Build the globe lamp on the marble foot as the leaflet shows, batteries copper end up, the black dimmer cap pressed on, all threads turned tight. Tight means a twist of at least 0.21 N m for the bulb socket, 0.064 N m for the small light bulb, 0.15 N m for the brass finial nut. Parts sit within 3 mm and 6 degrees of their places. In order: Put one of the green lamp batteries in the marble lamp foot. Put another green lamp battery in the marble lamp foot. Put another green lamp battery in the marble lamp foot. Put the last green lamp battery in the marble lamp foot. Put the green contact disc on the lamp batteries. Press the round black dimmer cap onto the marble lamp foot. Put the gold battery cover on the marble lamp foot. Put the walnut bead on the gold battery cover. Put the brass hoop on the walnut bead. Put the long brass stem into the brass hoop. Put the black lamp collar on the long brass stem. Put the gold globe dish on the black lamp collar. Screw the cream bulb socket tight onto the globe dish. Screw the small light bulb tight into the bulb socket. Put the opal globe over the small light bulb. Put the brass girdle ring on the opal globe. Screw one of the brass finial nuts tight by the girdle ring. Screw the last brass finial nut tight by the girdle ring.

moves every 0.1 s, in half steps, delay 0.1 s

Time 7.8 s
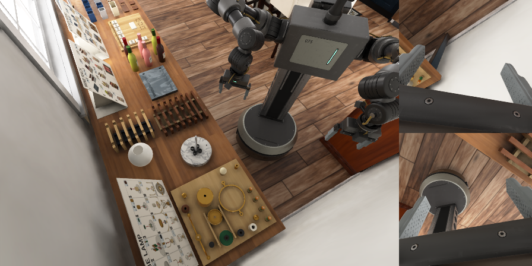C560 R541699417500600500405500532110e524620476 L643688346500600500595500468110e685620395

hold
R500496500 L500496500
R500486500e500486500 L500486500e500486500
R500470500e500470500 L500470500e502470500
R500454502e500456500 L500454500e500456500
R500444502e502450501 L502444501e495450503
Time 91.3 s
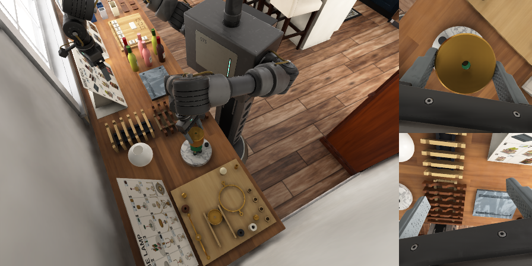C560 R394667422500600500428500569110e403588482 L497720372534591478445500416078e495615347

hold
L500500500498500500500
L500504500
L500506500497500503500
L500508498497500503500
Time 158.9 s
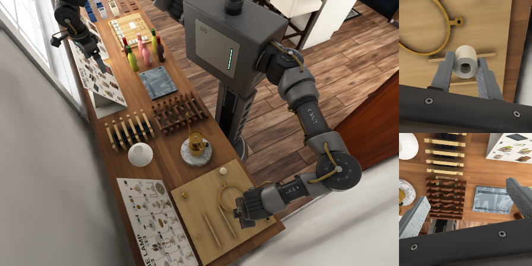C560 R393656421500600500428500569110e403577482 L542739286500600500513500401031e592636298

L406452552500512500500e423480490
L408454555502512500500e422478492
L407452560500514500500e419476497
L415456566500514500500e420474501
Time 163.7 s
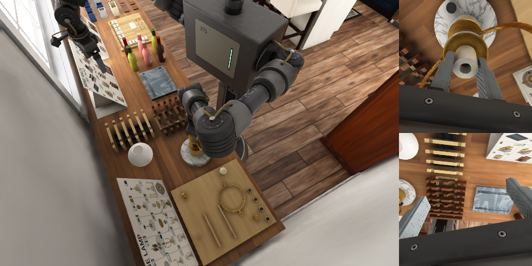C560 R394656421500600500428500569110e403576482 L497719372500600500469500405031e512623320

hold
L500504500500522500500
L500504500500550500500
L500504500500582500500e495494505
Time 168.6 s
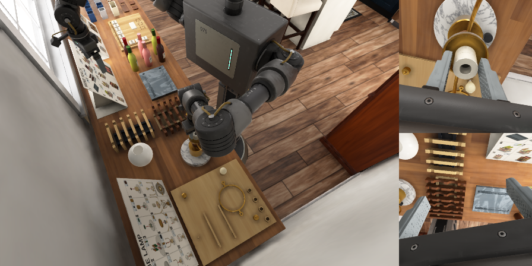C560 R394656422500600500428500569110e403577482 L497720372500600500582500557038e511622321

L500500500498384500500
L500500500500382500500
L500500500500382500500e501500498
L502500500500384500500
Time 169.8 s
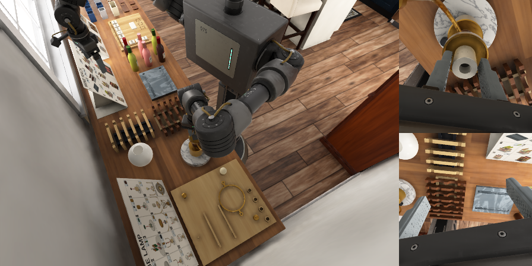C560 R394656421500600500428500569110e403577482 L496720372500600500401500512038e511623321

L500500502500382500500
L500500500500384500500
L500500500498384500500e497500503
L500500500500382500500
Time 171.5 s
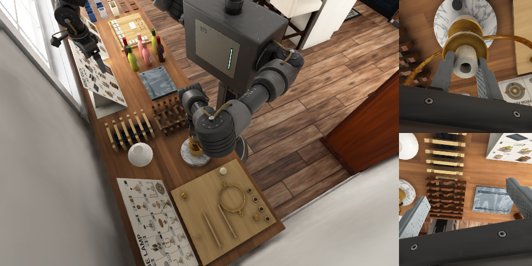C560 R394656422500600500428500569110e403577482 L497720372500600500494500400031e511623321

L500500500500578500500
L500500500500600500500e499498502
L500500500500614500500
L500500500500618500500
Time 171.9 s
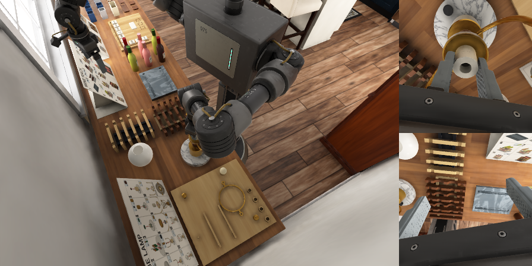C560 R394656421500600500428500569110e403577482 L497720372500600500449500414031e511623321

L500500500500618500500e497496505
L500500500500618500500
L500500500500616500500
L500500500500616500500
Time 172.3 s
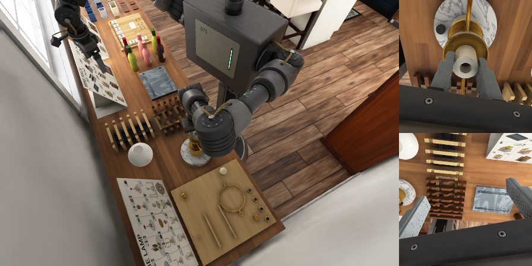C560 R394656421500600500428500569110e403577482 L497720372500600500405500468031e511623321

L500500500500616500500e499498502
L500500500500618500500
L500500500500618500500
L500500500500618498500e498496500
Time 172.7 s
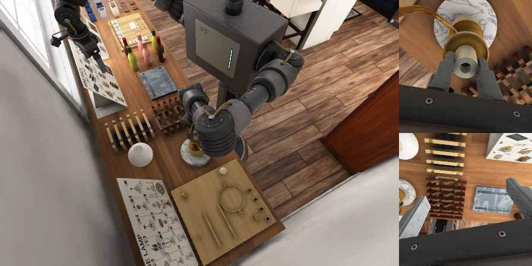C560 R394656421500600500428500569110e403577482 L497720372500600500411500546031e511623321

L498500500500618498500
L498500500500618498500
L498500500500618500500
L498500500500618500500e497494505
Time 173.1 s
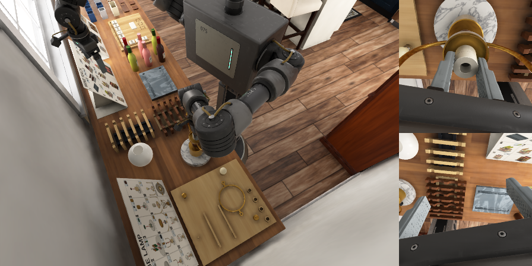C560 R394656421500600500428500569110e403576482 L497720372500600500482500598031e511622321

L498500500500616500500
L498500500500618500500
L498500500500616500500
L498500500500616500500
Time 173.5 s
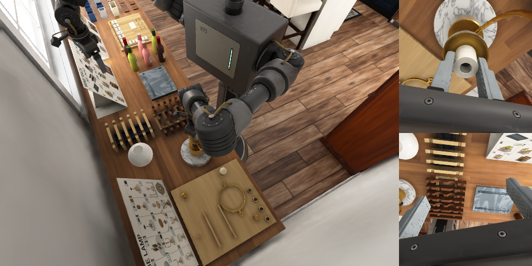C560 R394656421500600500428500569110e403577482 L497720372500600500559500581031e511622321

L498500500500618500500e496496507
L499500502500618500500
L499500502500616500500
L499500502500618500500
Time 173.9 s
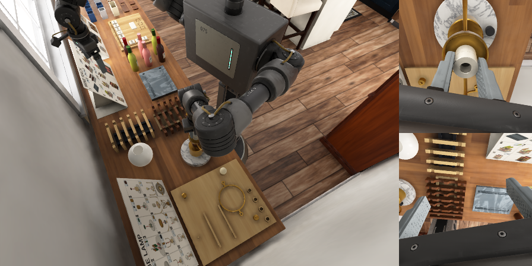C560 R394656421500600500428500569110e403577482 L497720372500600500599500514031e511622321

L500500502500618500500e497498505
L500500502500614500500
L500500502500594500500
L500500502500570500500
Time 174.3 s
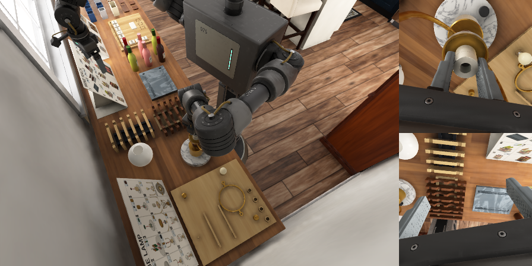C560 R394656421500600500428500569110e403577482 L497720372500600500579500439031e511621321

L500500502500540500500
hold
hold
hold
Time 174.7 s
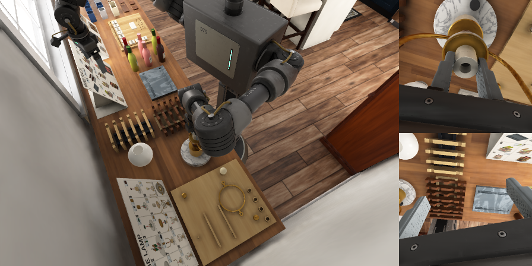C560 R394656421500600500428500569110e403577482 L497720372500600500555500417031e511622321

L500500500500500500510
L500500500500500500507
hold
hold
L500500500500488500500
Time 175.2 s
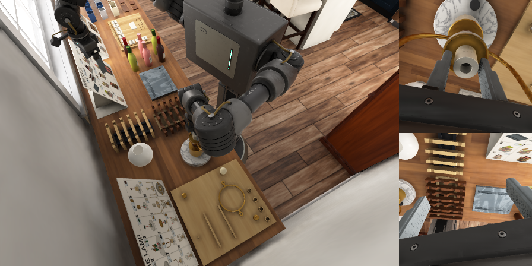C560 R394656422500600500428500569110e403577482 L496720372500600500555500416038e511622321

L500500500500466500500
L500500500500436500500e497498505
L502500500500410500500
L500500500500392500500
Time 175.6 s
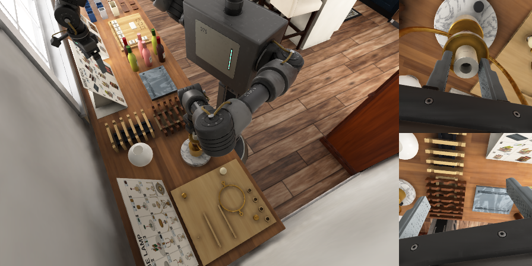C560 R394656421500600500428500569110e403577482 L496720372500600500572500431038e511622321

L500500500500384500500
L500500500500382500500e497498505
L502500500498384500500
L500498500498384500500
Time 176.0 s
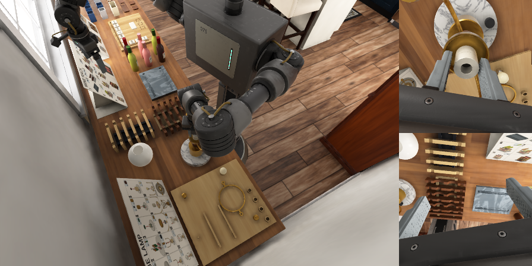C560 R394656421500600500428500569110e403577482 L496720372500600500600500501038e511622321

L500500502500384500500
L500500502500384502500
L502500500500382500500e500496500
L501500498500382500500
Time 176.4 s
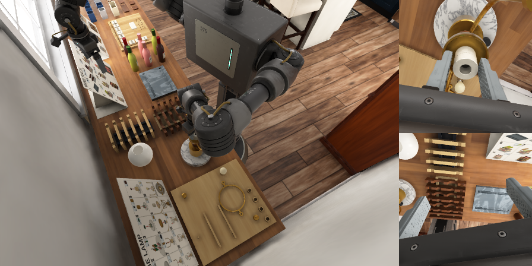C560 R394656422500600500428500569110e403577482 L496720372500600500569500572038e511623321

L500500498500384500500
L500500502500384500500
L500498500498382500500
L500498500498384500500e498496500
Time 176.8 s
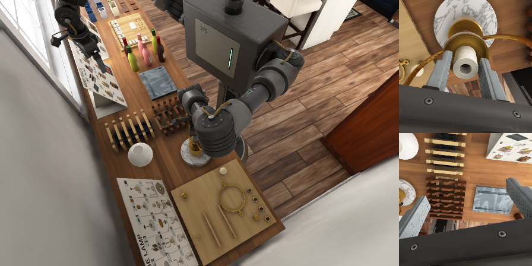C560 R394656421500600500428500569110e403576482 L497720372500600500496500600038e511623321

L500500500500384500500
L500500500500384500500
L500500500500382500500
L500500500498382500500e497500503
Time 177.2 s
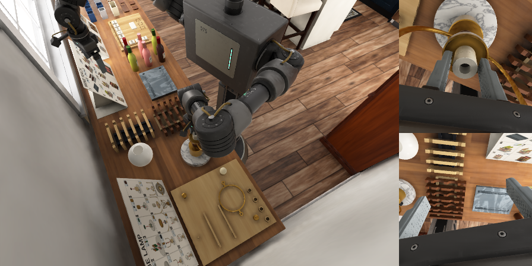C560 R394656422500600500428500569110e403577482 L496720372500600500432500574038e511623321

L500500500500384500500
L500500500500384500500e499496502
L502500500500384500500
L502500500500382500500
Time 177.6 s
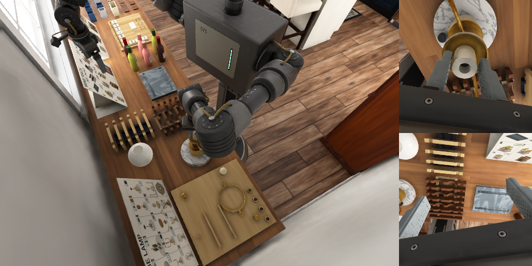C560 R394656421500600500428500569110e403577482 L496720372500600500400500492038e511623321

L500500502500382500500
L500500500500384500500e499496502
L500500500500382500500
L500500500500394500500
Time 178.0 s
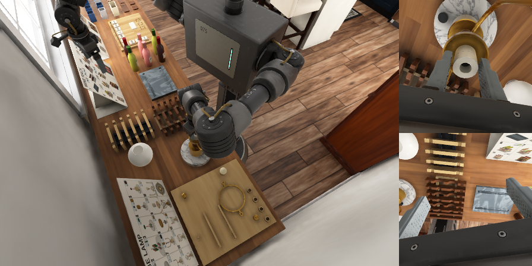C560 R394656421500600500428500569110e403576482 L496720372500600500429500429038e511623321

L500498502500416500500
L502500500500446500500
L502500500500476500500
hold
